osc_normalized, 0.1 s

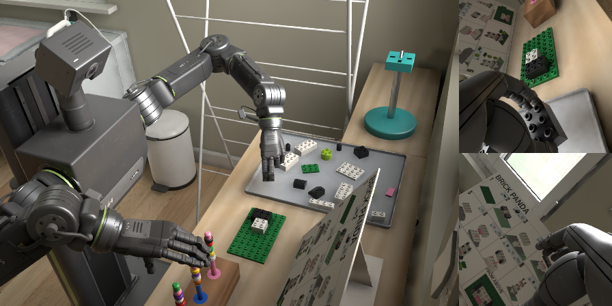R 470 -280 286, 31 14 -94, 85 40 34, 81, tips 13 -10 103, 18 89 104, 3 90 105, -11 90 102, -24 88 86. L 438 226 57, 0 0 -100, -38 92 0, 42, tips 12 -12 104, 20 -67 105, 5 -67 105, -8 -33 49, -18 -33 44. Base. Camera 771 -652 854, -36 70 -61, 91 40 -8

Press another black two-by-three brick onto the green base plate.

[0.000, 0.000, 0.000, 0.000, 0.000, 0.000, -1.00, 0.000, 0.000, 0.000, 0.000, 0.000, 0.000, 0.000, 0.000, 0.000, 0.000, 0.000, 0.000, 0.000, 0.000, 0.000, 0.006, -0.047, 0.032, 0.000, 0.000, 0.067, 0.32, 0.000, 0.000, 0.000, 0.000, 0.000, 0.000, 0.000, 0.000, 0.000, 0.001, -0.002, -0.006, 0.000, 0.000, 0.000, 0.000, 0.000, 0.000]
